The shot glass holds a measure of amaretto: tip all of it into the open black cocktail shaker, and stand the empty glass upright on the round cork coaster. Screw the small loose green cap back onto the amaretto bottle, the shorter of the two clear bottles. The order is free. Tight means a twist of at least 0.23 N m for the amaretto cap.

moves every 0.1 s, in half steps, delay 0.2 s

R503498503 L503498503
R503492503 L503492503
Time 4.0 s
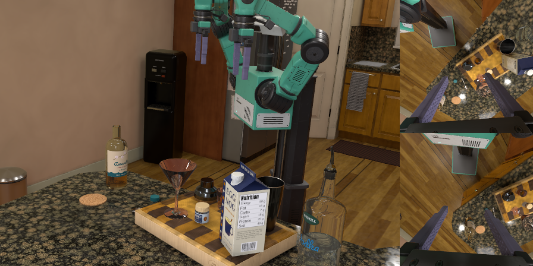C517 R505559690500600500523500403080e527529755 L535558617500600500523500403080e596534639

R501480504e499482498 L501478504e498482501
R501464504e500464500 L501462504e500464500
R501454504e499456498 L501454504e500456500
R503454503e499458498 L503454503e498458501
R503460503e498460501 L503460503e502460499
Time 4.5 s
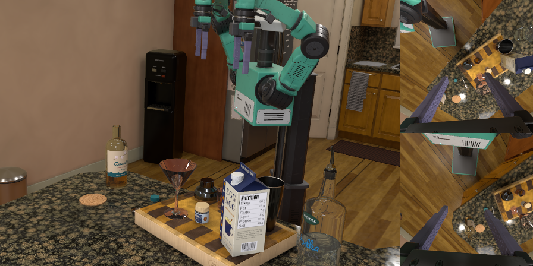C517 R505552690500600500523500403080e527523754 L534551617500600500523500403080e595527639

R503474503e499468504 L503474503e503470497
hold
hold
R501500504
L501498504
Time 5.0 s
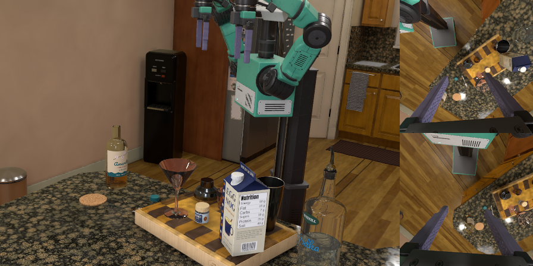C517 R505547690500600500523500403080e527516755 L535546617500600500523500403080e596521639

hold
L501500504500502500500
L501504502499508498500
L499514498501520496500
L498526492500532492500
L493536485499544490500
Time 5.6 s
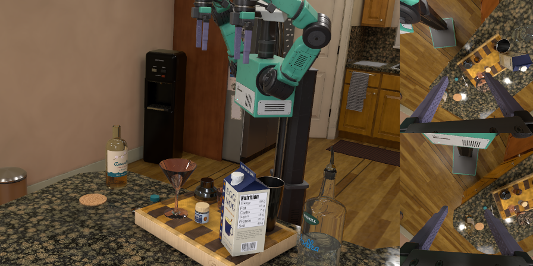C517 R505547691500600500523500403080e527516755 L534547617501600500518500402080e595522637

L488544481499552490500
L487548479499558490500e484520467
L487550477497560489500
L484550475495560489500
L482552474495558491500e487518477
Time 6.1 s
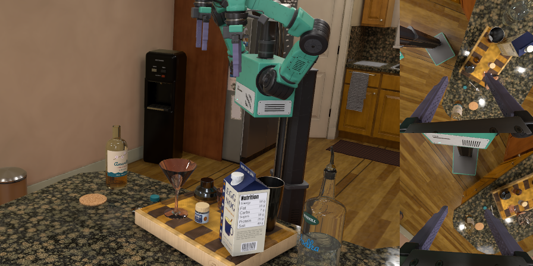C517 R505547690500600500523500403080e527516755 L531559611510599497472500404080e592527629

L481552472496558493500e490510486
L481552470494560493500e493506492
L481550470492560494500e496506493
L481550470491560497500e500516485
L481552470491560497500
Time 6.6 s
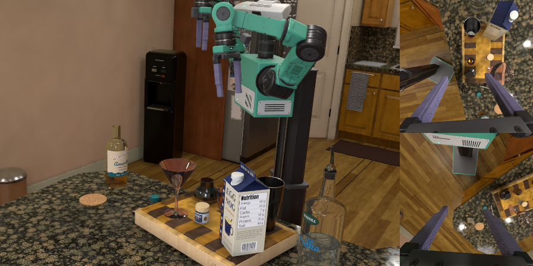C517 R505547690500600500523500403080e527516755 L526573603514598485425500434080e589531624

L483552470491558497500
L483554472489558497500
L484554474487558500500
L486554475487558500480e526532488
L489554476486558502500e531522499
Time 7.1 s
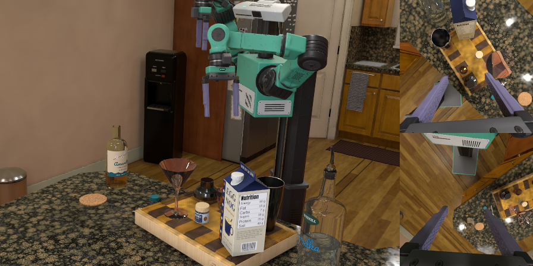C517 R505547690500600500523500403080e527516755 L520589594505595471401500484080e592540618

L491554478484558503500e538514507
L494554481485558505500e542506515
L497556482483558507500e544496522
L502556485482558510500
L507556489483556512500
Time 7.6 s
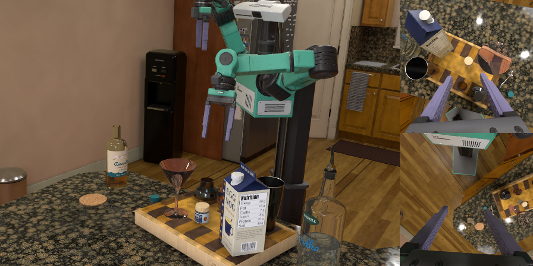C517 R505547691500600500523500403080e527516755 L517604587483591461408500538060e602543620

L513554494483552513500
L516552499484550515500
L522550504485548519500
L528548508485546521500
L533548513486544523500
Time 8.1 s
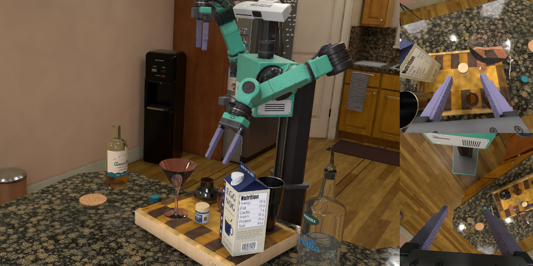C517 R505547691500600500523500403080e527516755 L519620585453580463438500578060e614543629

L539548520489542526500
L547548525492540528500
L553546530492536530500
L558542535493534531500e523538522
L559536537495530531500
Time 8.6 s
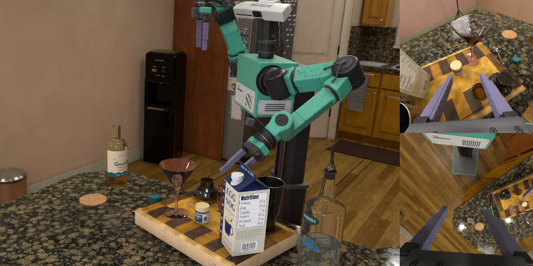C517 R505547690500600500523500403080e527516755 L529633588424561479473500596060e628558637

L553530532495524526500
L544522527498518521500
L530514518500512515500
L516506512500508508500
L506502507
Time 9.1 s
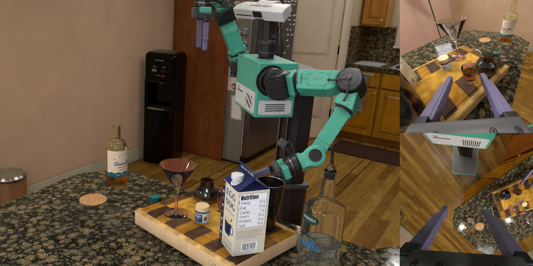C517 R505547691500600500523500403080e527516755 L543641596408539496495500600060e630565639

hold
hold
hold
hold
hold
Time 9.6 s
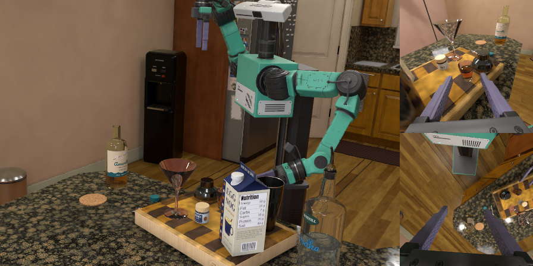C517 R505547691500600500523500403080e527516755 L544642597407537498498500600060e630565638

L501496504
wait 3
L494504502500500500494
L485512500
L471520500
L458528500
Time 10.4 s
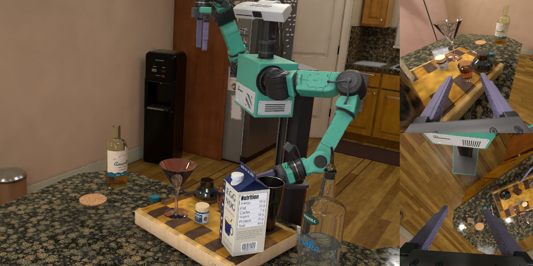C517 R505547691500600500523500403080e527516755 L543642597407537498498500600056e629566638

L452532500
L451532498
L456526499
L463520501
L471514502e484512482
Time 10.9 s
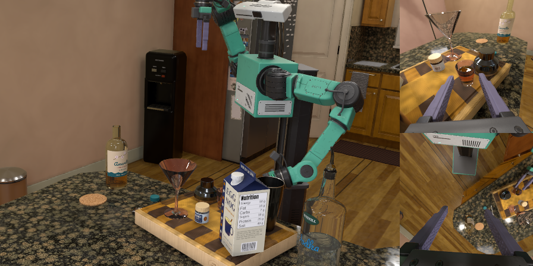C517 R505547690500600500523500403080e527516755 L531651596407537498498500600054e626577632

L478510503e484500480
L484506503e487500485
L490504503e491500490
Le494498493
hold
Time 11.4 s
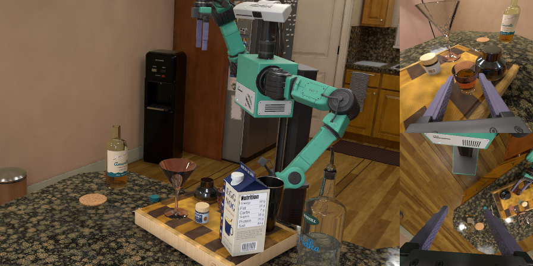C517 R505547690500600500523500403080e527516755 L524654596407537498498500600054e622579627

hold
L502498501499500498479
hold
hold
hold
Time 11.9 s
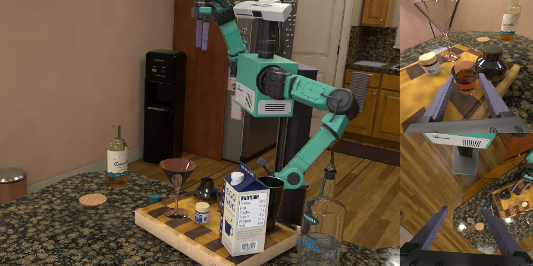C517 R505547691500600500523500403080e527516755 L524655596408538498498500600051e622578627

L501496504
L501492502
L501486502
L501470504
L503454503
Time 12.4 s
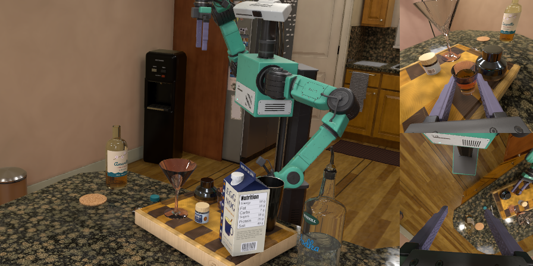C517 R505547690500600500523500403080e527516755 L524654596408538498498500600042e622577627

L509436502
L516422499501500502500
L526412496
L533410490
L537410483
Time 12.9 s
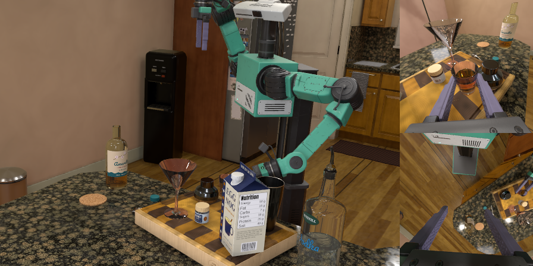C517 R505547690500600500523500403080e527516755 L527639596408539498498500600042e626565633

L538414474
L539426470
L536440468
L528456475
L518474484
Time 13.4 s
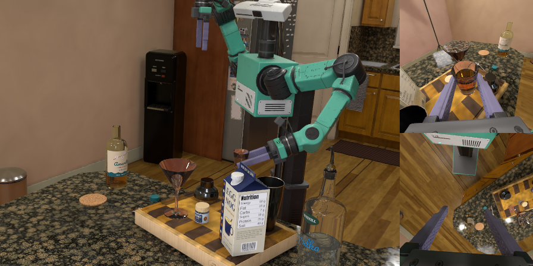C517 R505547691500600500523500403080e527516755 L536617589408539498498500600042e626549639

L511488495
hold
L501498502
hold
hold
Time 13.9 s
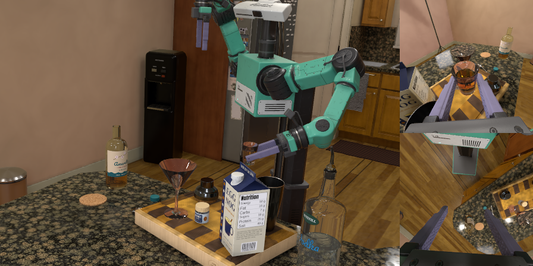C517 R505547690500600500523500403080e527516755 L540612586407538498498500600042e626548640

hold
hold
hold
hold
hold
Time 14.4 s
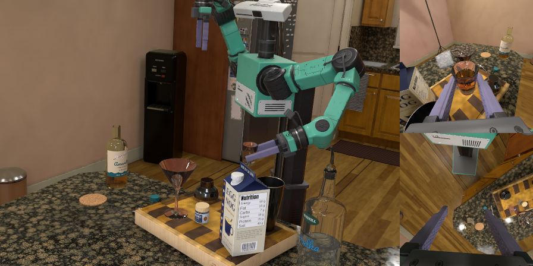C517 R505547690500600500523500403080e527516755 L540612585407538498498500600042e625548640

hold
hold
hold
hold
hold
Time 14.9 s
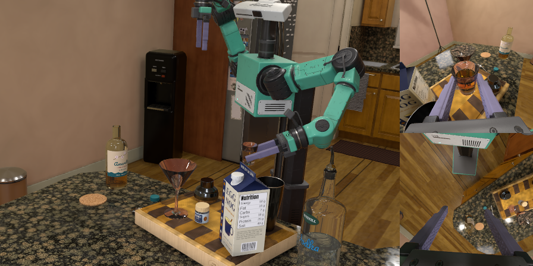C517 R505547690500600500523500403080e527516755 L540612585407538498498500600042e625548640

hold
hold
hold
hold
hold
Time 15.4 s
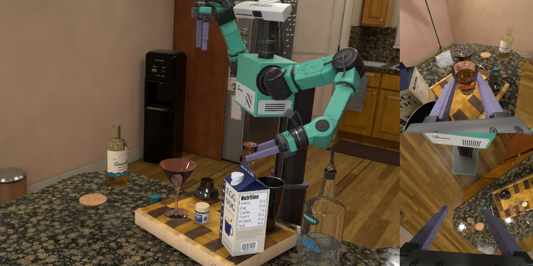C517 R505547690500600500523500403080e527516755 L540612585407538498498500600042e625548640

hold
hold
L506498500502498501500
L511498497509496502500e493494496
L519500492518494503500e489494491
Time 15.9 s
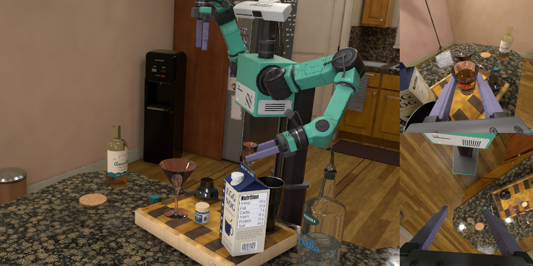C517 R505547690500600500523500403080e527516755 L540612585407538498498499600042e626548640

L525502486525490505500e490498486
R501498502 L532502482529488506500
L534502481533488507500
L528500483533486507500
L521498487535486506500
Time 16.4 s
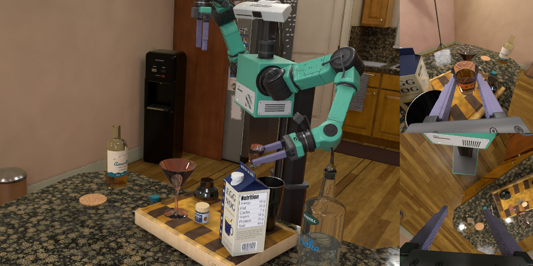C517 R505547690500600500523500403080e527516755 L546613581406535498490478597042e623547637

L511496495535488506500
L505496496533488507500
L501496498535488506500
L499496498535490506500
L499498496535490506500
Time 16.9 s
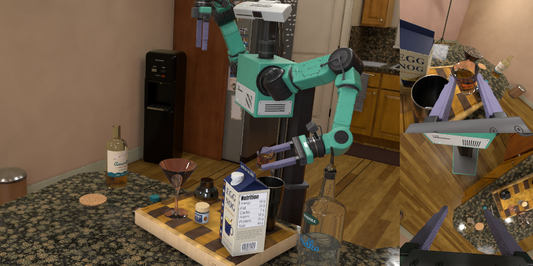C517 R505547690500600500523500403080e527516755 L550613578405530498482447583042e620547634

L499498498535488506500
L500498500535488504500
L501496502535490504500
L501496502536492502500
L500496500536490502500
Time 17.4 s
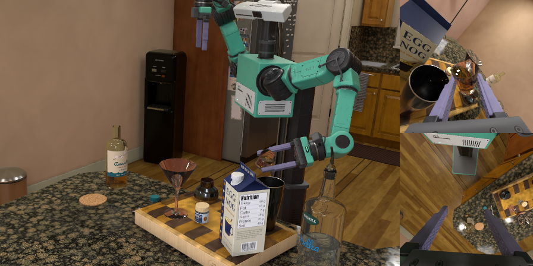C517 R505547690500600500523500403080e527516755 L549613577403526497477422558042e618546631

L500498500536490502500
L500498500536490502500
L499496498536490502500
L499498498536490502500
L501498498534490502500
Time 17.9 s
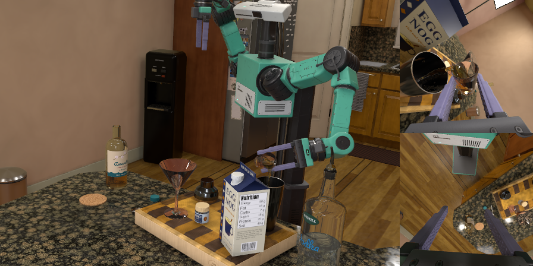C517 R505547690500600500523500403080e527516755 L549613576403526498475408529042e616545630

L501498498535490500500
L501496496535490500500
L503494495536492502500
L503492495536492502500
L502492493536490502500
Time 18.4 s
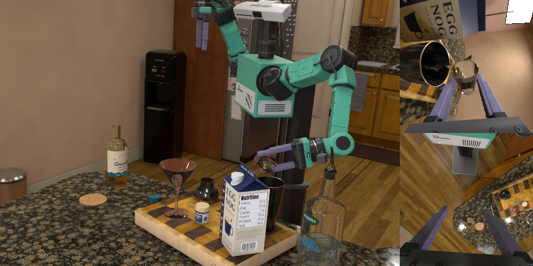C517 R505547690500600500523500403080e527516755 L549613574403526497474404490042e612544627

L502490493536490502500
L503490495534490502500
L503490495532490501500
L503492495527492500500
L501494498521494500500
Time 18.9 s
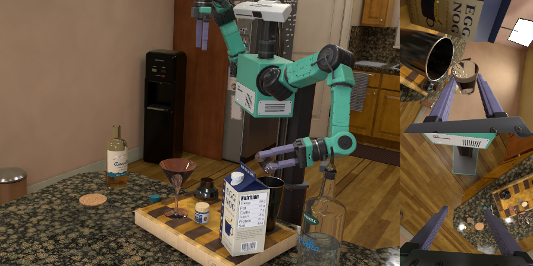C517 R505547690500600500523500403080e527516755 L549611572403526498478413456042e610542626

L502496499513496500500
hold
L501498502501500502500
hold
hold
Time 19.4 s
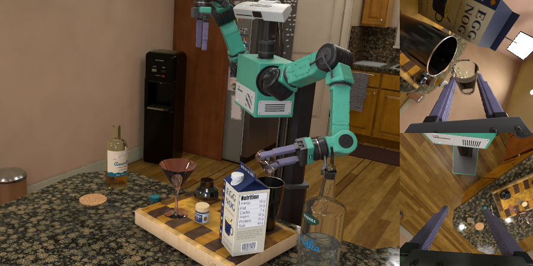C517 R505547690500600500523500403080e527516755 L549610571403526497480420444042e609542625

hold
hold
L504496505
hold
hold
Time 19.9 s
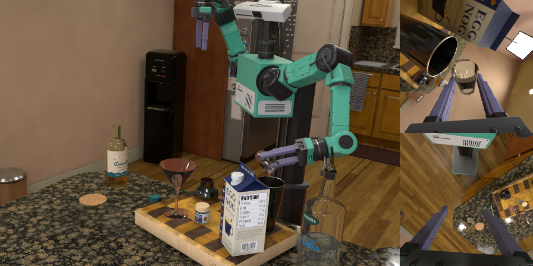C517 R505547690500600500523500403080e527516755 L549610571403525497480420444042e609542625

hold
L501498504496502499500
L500498506491502498500
L500498508483504499500
L501498510475508499500
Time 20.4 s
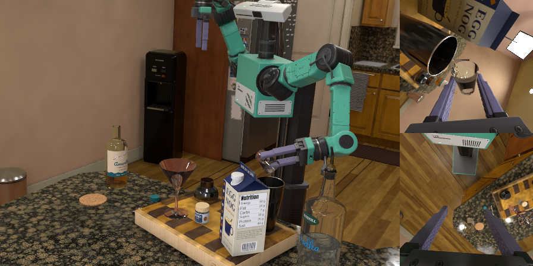C517 R505547690500600500523500403080e527516755 L550610571403526498480419445042e609542626

L502500512468510499500e502502499
L500500513466510500500
L499500511464510498500
L499498511462510499500
L500498513464510498500
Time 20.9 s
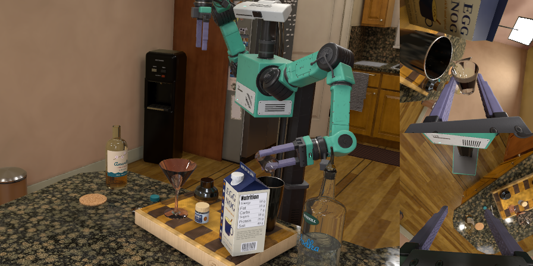C517 R505547690500600500523500403080e527516755 L549611573403526498476408470042e611542627

L498496513465510500500
L488492516465510500500
L473486521464508498500
L453480531463506496500
L436476538465506496500
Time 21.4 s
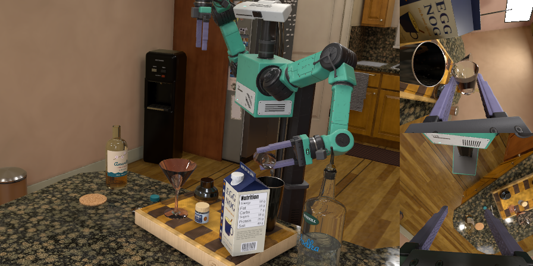C517 R505547690500600500523500403080e527516755 L547610576404526498474404506042e614541631

L425478543465508496500
L420482547465508496500
L416486548465506496500
L417490550467506495500
L419496549467508495500
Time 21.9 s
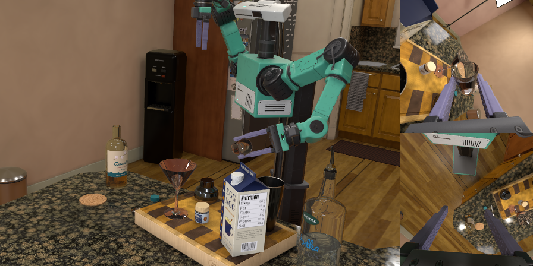C517 R505547691500600500523500403080e527516755 L528605587404529495471412539042e619541637

L423500548469506495500
L434504543474506495500
L444506538478506496500
L446508537478506496500
L441510539477506494500e494638481
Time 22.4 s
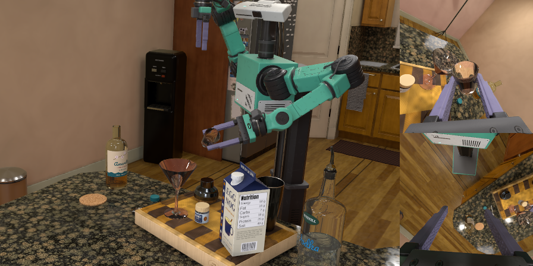C517 R505547690500600500523500403080e527516755 L507606598405531492471428563042e626561633

L436510538477506494500e466612471
L428514538474506495500e451580461
L423518542472508496500e436556453
L427520541474508495500e433532451
L436520536475506495500e433506451
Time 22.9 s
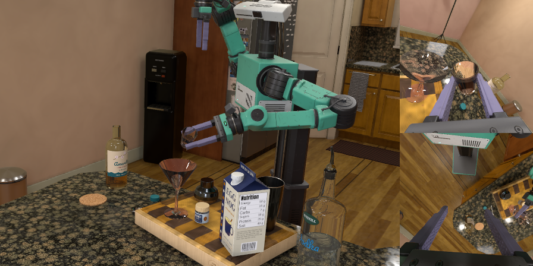C517 R505546690500600500523500403080e527516755 L489610608406533490472446579042e616589624

L443522532478506496500e430476448
L446524529480506496500e425448445
L440530530478508496500e405436447
L430534531475508495500e386434455
L422542532473510494500e369442473
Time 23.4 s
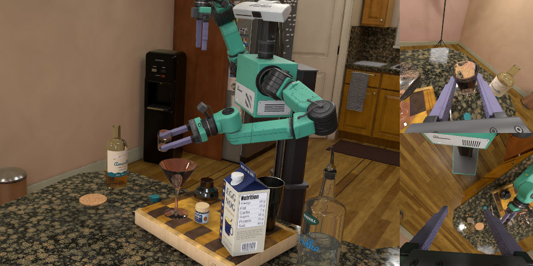C517 R505546690500600500523500403080e527516755 L471617617407535488475466591042e595581610

Re499500496 L416548532470510492500e367466490
L415552530473508494500e375496506
L417556529477508494500e389522519
L419556522482506495500e406540526
L424560517489502497500e414548534
